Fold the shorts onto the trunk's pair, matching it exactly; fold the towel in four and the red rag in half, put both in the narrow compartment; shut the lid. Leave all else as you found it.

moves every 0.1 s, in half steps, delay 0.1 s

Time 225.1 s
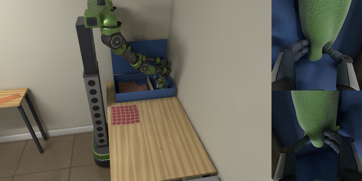C536 R565786650522597509596477516036t500472645i512526646m488526646e507691601 L562787692524597499404523484034t500524645i512474646m488473646e484702682

R488502497498500501500t500492500i500509501m500510500 L486502496t500514501i500491500m500492500
R486500496t500496500i500509500m500509500 L485502496t500514500m500493500
R486500496499500502500t500499500i500507500 L485502496t500513500i500498500m500497500
R486500496t500498500i500507500m500506500 L485502496t500514500i500499500m500498500
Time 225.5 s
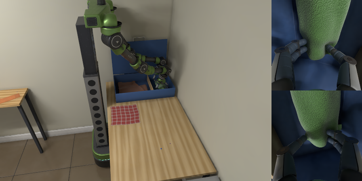C536 R564786649521597509596478516055t500464645i512536647m488537647e506692601 L560787692523597498404522484052t500534645i512465646m488465646e483702682

R486500496 L485502496500500500500
R488498497t500496500i500505500m500505499 L485502496t500512500i500497500m500497500
R488498497499500502500m500503499 L485502496499500502500t500510501
R488500497t500496500i500504500m500504499 L486504496t500511500i500495500m500495500
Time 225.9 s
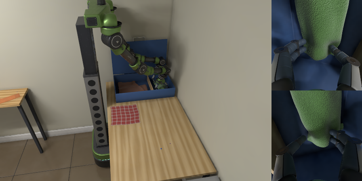C536 R563786649521597509596478516064t500462645i512543646m488543646e504693599 L558787692522597498404522484062t500543645i512463646m488463646e481703681

R490500497t500497500m500502500 L486504496t500509500
R492500498t500495500i500503500m500502500 L488504497t500509500i500495500m500495500
L488504497
R495498497i500500501m500500501
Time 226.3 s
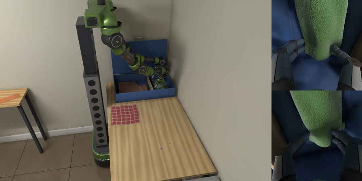C536 R561786649520598509596479516073t500457645i512547646m488547646e503694599 L557786691521598498403520484072t500548645i512459646m488459646e480704681

Rt500499500m500498501 Lt500505500
Ri500498501m500497501
Ri500497500m500496500 Lt500504501
Ri500497500 Lt500503501
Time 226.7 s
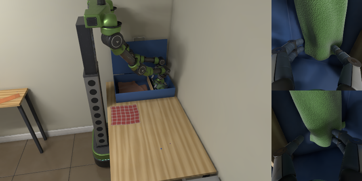C536 R561786649520598509596479516075t500455645i512547647m488547647e502695599 L557786691521598498403520484075t500549645i512456646m488457646e480704681

Ri500497500m500497500 Lt500502501
Ri500497500m500497500
Rm500497500 Lt500497500i500502500m500501500
R498500499 L494506498500500500500
Ri500498500 L494506498501500504500t500496499i500503500m500503500
Ri500498501m500498500 L494504498500500508500t500495499
L492504498499500510500t500495500i500504500m500504500
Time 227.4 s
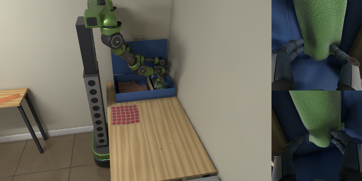C536 R561786649520598509596479516072t500455645i512544646m488544647e502695599 L556787691519598498403519483070t500545645i512458646m488458646e480704681

L492504498499500512500i500503500
Ri500498500 L493506496498500514500t500490500i500509500m500508500
L493508496497500518500t500497500i500502500m500502500
Ri500499500 L495510497497500518500t500488498i500509499m500509499
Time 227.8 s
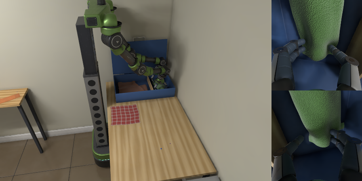C536 R561786649520598509596479516071t500455645i512543647m488543647e502695599 L555787691512599497402512483059t500538645i512463646m488462646e484702682

L496512499495500517500t500480495i500515497m500516497
L496510499496500514500t500484497i500514498m500514498
Rm500499500 Lt500492499i500509499
Lt500497501i500505500m500505500
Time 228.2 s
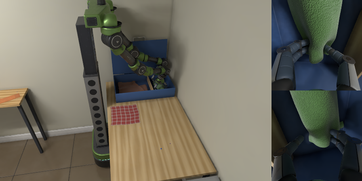C536 R561786649520598509596479516071t500455645i512543647m488543647e502695599 L554789691503600495401502483033t500524642i512473645m488473645e492697683

Ri500500499 Lt500499502i500503501m500503501
Ri500501500 Lt500500501i500502501m500502501
Rm500500501
Lt500501501i500502500m500502500
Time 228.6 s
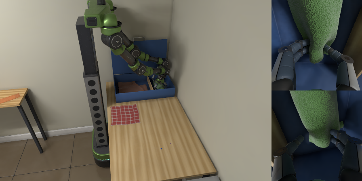C536 R561786649520598509596479516072t500455645i512544646m488543647e502695599 L554789691501600495401500483033t500524644i512474646m488474646e494695683

Lt500503501i500499500m500499500
Ri500499500m500499500 L494506498t500505501i500497500m500498500
Rm500499499 Lt500514501i500488500m500489500
Lt500515501i500488500m500489500
Lt500515500i500488500m500489500
Lt500512500i500491500m500492500
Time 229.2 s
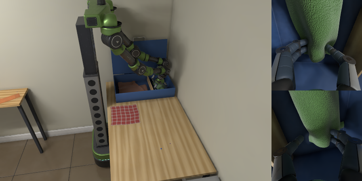C536 R561786649520598509596479516072t500455645i512544646m488544647e502695599 L554789691501600495401500483049t500532645i512466646m488466646e494695683

Lt500510501i500493501
Lt500510501i500493501m500495500
Lt500510501
Lt500511500i500494500m500495500
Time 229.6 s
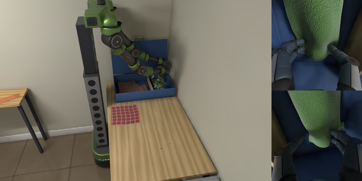C536 R561786649520598509596479516072t500455645i512544646m488544646e502695599 L554789691501600495401500483066t500541645i512458646m488458646e494695683

Lt500509500
Rm500501500 Lt500509500i500493500m500495500
Rm500501500
Lt500509500i500493500m500495500
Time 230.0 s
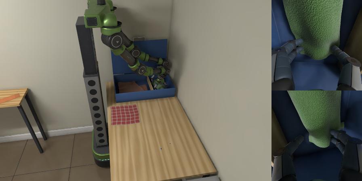C536 R561786649520598509596479516072t500455645i512544646m488544646e502695599 L554789691501600495401500483078t500548645i512453647m488453646e494695683

Rm500499500
Lt500509500i500494500m500495501
Li500499500m500500501
Lt500498500i500503500m500504500
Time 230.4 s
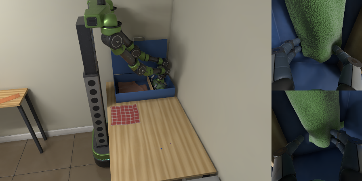C536 R561786649520598509596479516072t500455645i512544646m488544646e502695599 L554789691501600495401500483089t500554646i512447647m488448647e494695683

Ri500500501 Lt500488500i500510500m500510500
Lt500478499i500516500m500516499
Lt500476498i500517500m500517499
Lt500483498i500512499m500512499
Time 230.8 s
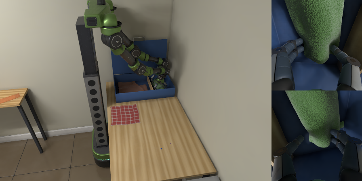C536 R561786649520598509596479516072t500455645i512544647m488544646e502695599 L553789691500600494401499483065t500541645i512458647m488460646e494695683

Ri500499500 Lt500497500i500502500m500501500
L501502498t500512502i500491501m500489501
Rm500499501 Lt500519502i500485501m500483501
Lt500520501i500486500m500485500
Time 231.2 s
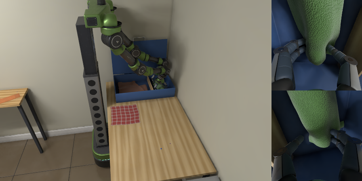C536 R561786649520598509596479516072t500455645i512544647m488544646e502695599 L554789691501600495401500483060t500537645i512459647m488460647e494695683

Lt500517499i500492499
Rm500499500 Lt500513499
Lt500510499
Lt500509499i500497500m500497500
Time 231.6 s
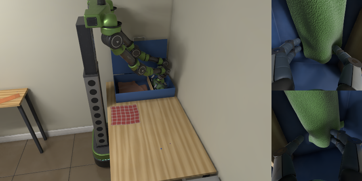C536 R561786649520598509596479516072t500455645i512544647m488544647e502695599 L554789691500600495401500483089t500555645i512449647m488449647e495695683

Li500498500
Lt500508500i500496500m500496500
Rm500500499 Lt500506500
Ri500500499 Lt500506500i500496500m500496500
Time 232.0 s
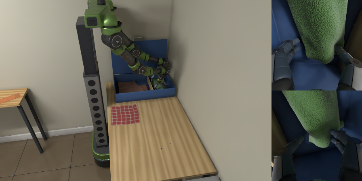C536 R561786649520598509596479516072t500455645i512544647m488544647e502695599 L554789691500600494401499483098t500561645i512446647m488446647e495695683

Li500497500
Lt500505500i500496500m500496500
hold
Lt500503500
Ri500501501 Lt500501500
Li500499500m500499500
Rm500500501 Lt500500501
Lt500499500
hold
Ri500499500 Lt500499500
Lt500499500
Lt500498500
hold
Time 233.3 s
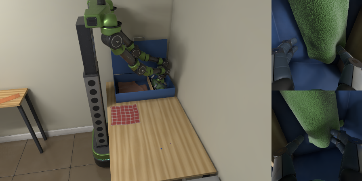C536 R561786649520598509596479516072t500455645i512544646m488544647e502695599 L554789691500600494401499483106t500563645i512440647m488440647e495695683

hold
R499494498 L498496499502502492500t500496501i500502500m500502500
R499488498501500496500m500500499 L500488500504502486500t500492502i500505501m500505501
R501480498502500494500 L500476500504502478500t500496501i500501500m500501500
R499472498501500490500i500499501 L500462500505500472500t500492501i500504500m500504500
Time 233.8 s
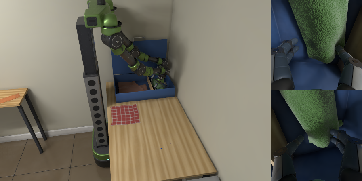C536 R561785649521597509596478516072t500455645i512544646m488544647e502695598 L554788691503600495401502483100t500560646i512443647m488443647e493696683

R502466501501500488500 L498454499507500467500t500498500i500500499m500500499
R502462499502500486500t500501500i500499500m500499500 L496448499507500467500t500493500i500505500m500505500
R504458499502500484500t500504500i500497500m500496501 L496448499507500467500t500499500i500500499m500499500
R506456500502500484500t500503500m500497500 L497448497504500468500t500492500i500507500m500507500
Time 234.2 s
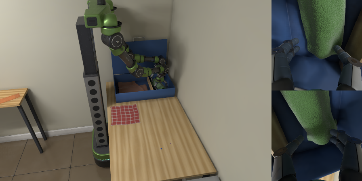C536 R562780649527596510595472516071t500455645i512543647m488544646e497699596 L555782691519598498403519484091t500554646i512446647m488446647e479704681

R512454501503500482500t500504500m500497500 L495446497504500468500t500498500i500503500m500503500
R514452502503500480500t500508499i500494499m500494499 L494446498504500470500t500493499i500506500m500508499
R518452503504500478500t500502500i500499499m500499500 L492446498506500470500t500497500i500505500m500504500
R516454502506500479500t500505499i500495499m500495500 L492450498505500474500t500493500i500509500m500508500
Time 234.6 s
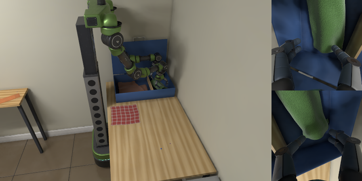C536 R564772649537592511591461515059t500462645i512539646m488538646e492702592 L554772691537593501408537484079t500548646i512452646m488452646e464710678

R514462502505500483500t500498500i500499500m500500501 L494458498504500478500t500495500i500505500
R511472499504500486500 L497470497504500485500t500496500i500505500m500505500
R506482500 L497482497503500490500t500495500i500505500m500505500
Lt500498500i500502500m500501500
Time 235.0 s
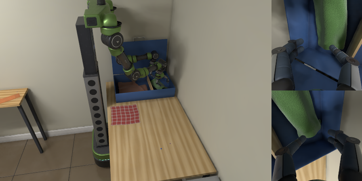C536 R567767650545588513587454515060t500461645i512538646m488538647e489704591 L554767691547588503413546485067t500542646i512458646m488458647e458711677

Lt500491499i500507500m500507500
L498498499t500498500i500502500m500503500
Lt500494499i500505499m500505499
Lt500502500i500499500m500499500
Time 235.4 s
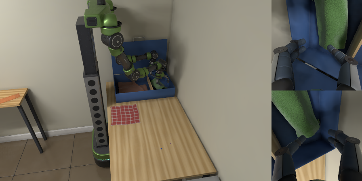C536 R567766650545588513587453515060t500461645i512538646m488538647e489704591 L554766691547588503413547485056t500536645i512463646m488463646e458712677

Li500499500m500499500
R499498498 L499500498t500501500i500500501m500500501
R497492489499500496500 L501500490499498502500i500501500m500501500
R494484478498502491500 L501502480501496502500t500498500i500503500m500503500
R489472462498504483500 L503506464503490505500t500496500
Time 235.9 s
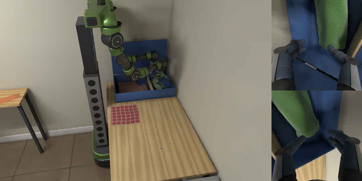C536 R567766649546588513587453515060t500461645i512538646m488538647e489704591 L554766691547588503413547485058t500538645i512463647m488463647e458712677

R485462448497504479500 L505510450504486507500t500497500i500503500m500503500
R483458438498504477500 L508512440504484509500t500495500i500504500m500504500
R481460433497504479500 L509514434503482511500t500498500i500503500m500503500
R475466429498502483500 L508516438501482513500t500496500i500503500m500503500
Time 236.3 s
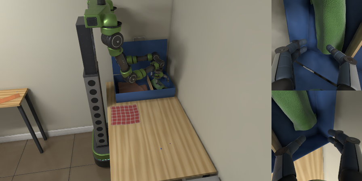C536 R565760641556582511581443514060t500461645i512538646m488538647e480709583 L555768683543590508412544480049t500533645i512467647m488467647e461711675

R469474428 L507520444500484515500t500501500i500501500m500501500
R460478423500500492500 L506522454498486516500t500501500
R455480420 L504526462495488517500t500501500
R447482418502500494500 L504530470492488521500
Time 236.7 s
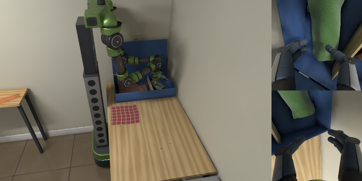C536 R561756632560579510578439513060t500461645i512538646m488538647e473711577 L556771675536593512412538473047t500533645i512468647m488468647e465710674

R445484417 L502534476489490524500
R446486424501500496500 L503536480489492524500
R452490431 L502536486489494524500
R462492449499502496500 L501534490492496523500
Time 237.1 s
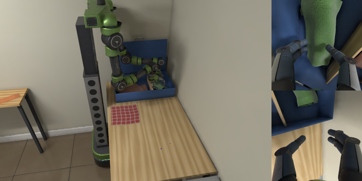C536 R553754619562578511576437513060t500461645i512538646m488538647e461713567 L557777671524597509410526466048t500533645i512468647m488468647e474707673

R471494461 L501530496492498521500
L501528498493500519500
R490498489500500500500 L500526500492500516500
L500524500494500515500
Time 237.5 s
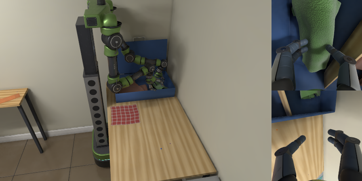C536 R548753611564576510575436513060t500461645i512538646m488538647e454713563 L557782670512599505408513464048t500533645i512468647m488468647e483703674

L500522500494500513500
R498498499 L500522500495500511500
L498522499495500511500
L498520499496500509500
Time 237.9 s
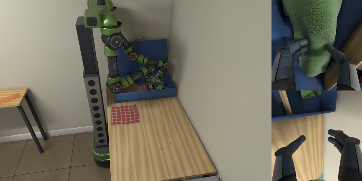C536 R548753611563577511576436513060t500461645i512538646m488538647e453713563 L557786670504600502407504463048t500533645i512468647m488468647e490698674

L498520501498500508500
L496520501498500506500
L496518501
L494516500499500504500
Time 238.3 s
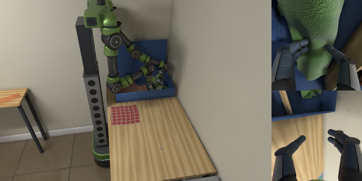C536 R548752611563577511576436513060t500461645i512538646m488538647e453713563 L557788670500600500407500463045t500533645i512470645m488470646e496694675

Lt500500501i500497502
Lm500497502
Li500495503m500496502
hold
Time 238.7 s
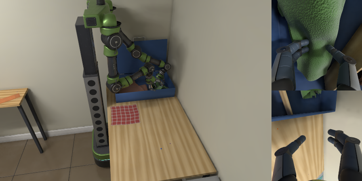C536 R548753611563577511576436513060t500461645i512538646m488538647e454713563 L558788670500600500407500463045t500533646i512471646m488471646e498693675

Lt500499500i500494503m500495502
Li500493503m500494502
hold
R501500502 Li500492503m500494502
Lm500493502
Li500491503
hold
Li500490503m500493502
hold
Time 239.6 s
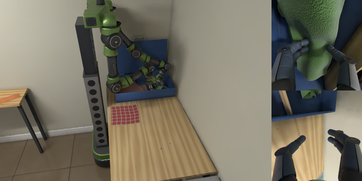C536 R548753611563577511576436513060t500461645i512538646m488538647e454713563 L557788670500600500407500463045t500533646i512471646m488470647e497693675

Li500489502m500492501
Lt500502499i500487502m500490501
L494512500i500486502m500490501
L494510500t500505500i500484502m500488501
Lt500505500i500484501m500488501
L496510501499502504500t500508501i500482501m500486501
L496510501t500508501i500482501m500487501
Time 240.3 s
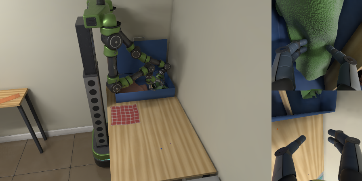C536 R548753611563577511576436513060t500461645i512538646m488538647e454713563 L557788669500600500407500463053t500535645i512465646m488464646e497694675

L496510501499504502500t500509500i500481500m500486500
L496510501499506502500t500507500m500488500
L496510501499508502500t500504500i500484500m500488500
L496508501499508504500t500500501i500488500
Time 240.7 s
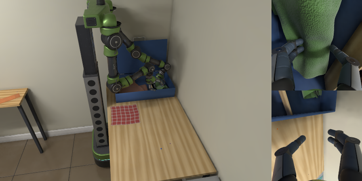C536 R548753611563577511576436513060t500461645i512538646m488538647e454713563 L557788669500600500406500465072t500544645i512455646m488456646e497694675

L496508501499508504500t500501500i500488500m500490500
L496508501499508504500t500497499i500499500m500501500
L496508501499508504500t500498499m500501500
L496508501499508504500t500501500i500502500m500502500
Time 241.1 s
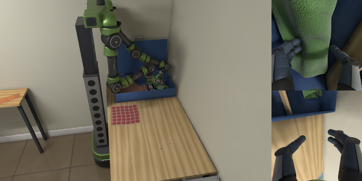C536 R548753611563577511576436513060t500461645i512538646m488538647e454713563 L557788670501600500405501469077t500544645i512449646m488451646e497693674

L494508498499510504500t500506501m500500501
L492508498499510504500m500499501
L493508496498510506500t500506500i500498501m500496501
L493508496498508506500m500495501
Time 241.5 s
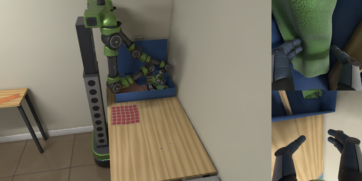C536 R548753611563577511576436513060t500461645i512538646m488538647e454713563 L558789670501600500404501473079t500548646i512451646m488453646e497693674

L493506496498508506500t500505500i500496502m500492501
Li500496502m500492501
L492508498499506504500t500505500i500493501m500489500
Lm500489500
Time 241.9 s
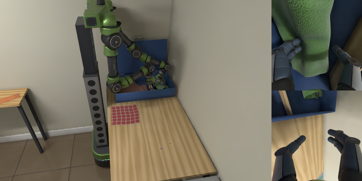C536 R548753611563577511576436513060t500461645i512538646m488538647e454713563 L557788670500600500403500476088t500554646i512448647m488449647e498693674

L494508498499504504500i500493500
Lm500492500
hold
hold
